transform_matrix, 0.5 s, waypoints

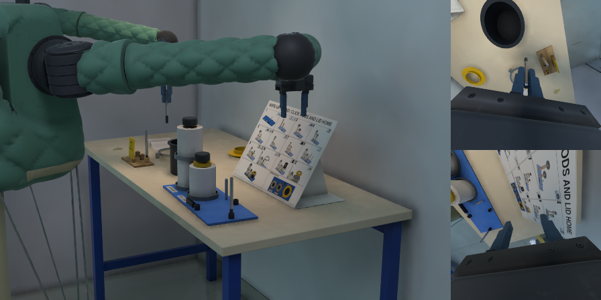R 802 -299 282, 0 0 -100, 95 -32 0, 58. L 708 268 259, 0 1 -100, -66 75 1, 9. Base. Camera -721 -1827 697, 61 75 -24, 78 -63 0
right matrix: 0.320 0.947 -0.001 0.802 0.947 -0.320 -0.002 -0.299 -0.002 0.000 -1.000 0.282; gripper: 0.058
left matrix: -0.753 -0.658 -0.004 0.708 -0.658 0.753 0.005 0.268 0.000 0.006 -1.000 0.259; gripper: 0.009
base: 0.000 0.000 0.000

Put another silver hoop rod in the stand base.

right matrix: 0.320 0.947 0.000 0.801 0.947 -0.320 -0.001 -0.300 -0.001 0.001 -1.000 0.282
left matrix: -0.753 -0.658 -0.001 0.728 -0.658 0.753 0.000 0.066 0.000 0.001 -1.000 0.228; gripper: 0.000
